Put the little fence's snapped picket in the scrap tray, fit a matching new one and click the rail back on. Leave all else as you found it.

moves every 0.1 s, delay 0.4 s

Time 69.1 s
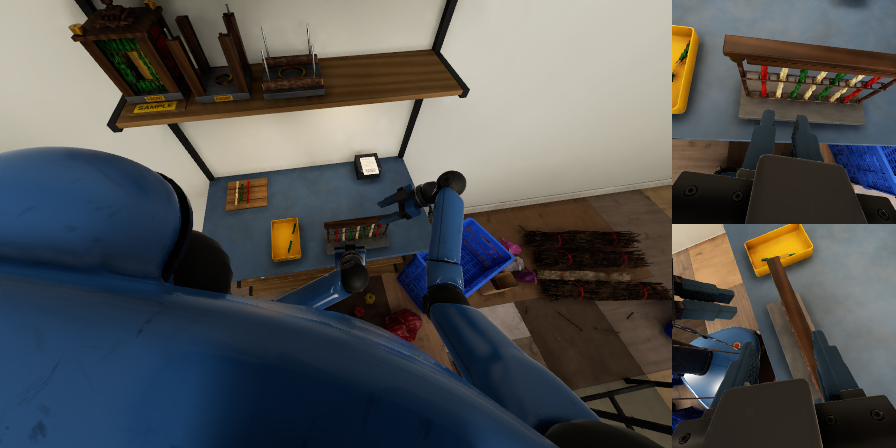C560 R541663352430571505506500600056e568637272 L514683332497571571600500504021e443651259

hold
hold
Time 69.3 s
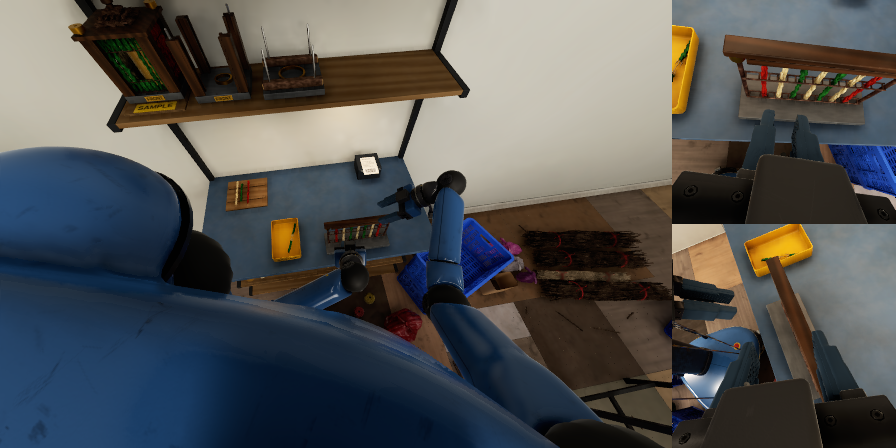C561 R541663352430571505506500600056e568637272 L514683332497571571600500504021e443651259

hold
hold
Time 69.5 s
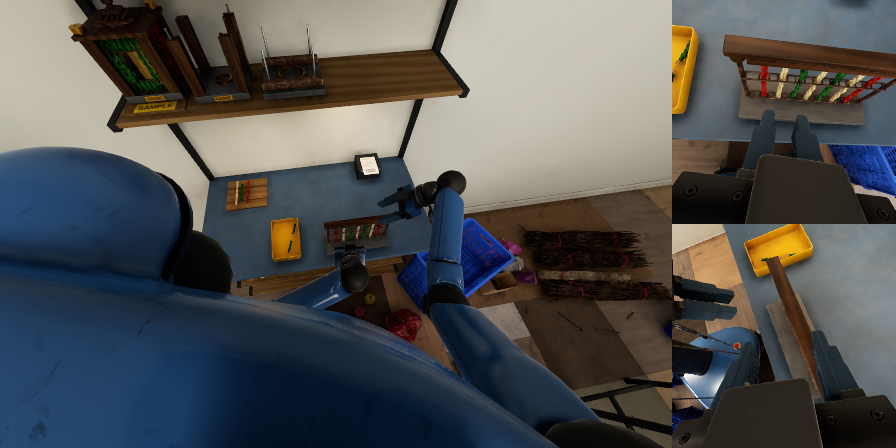C560 R541663352430571505506500600056e568637272 L514683332497571571600500504021e442651259

hold
hold
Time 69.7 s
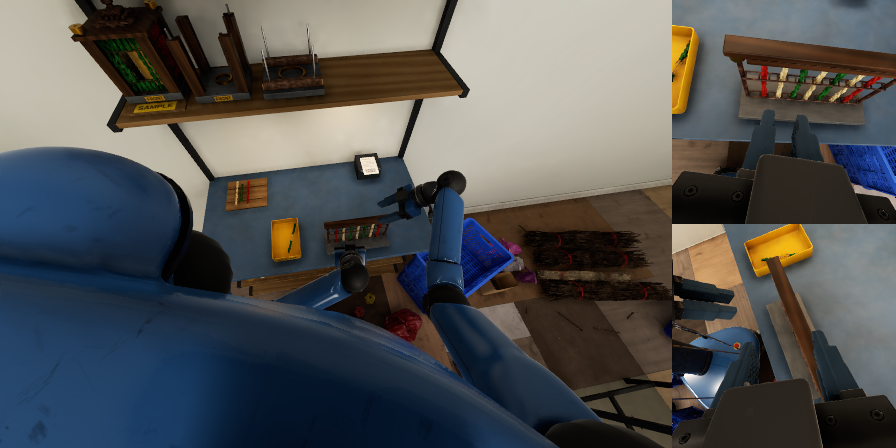C560 R541663352430571505506500600056e568637272 L514683332497571571600500504021e442651259

hold
hold
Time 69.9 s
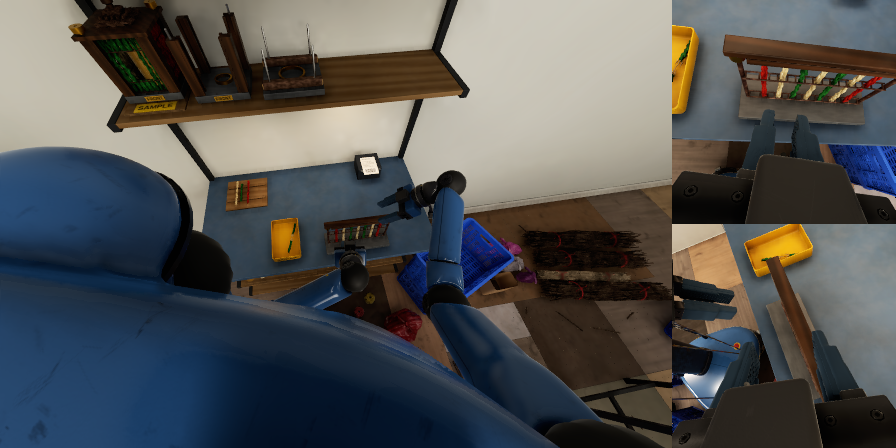C560 R541663352430571505506500600056e568637272 L514683332497571571600500504021e443651259

done
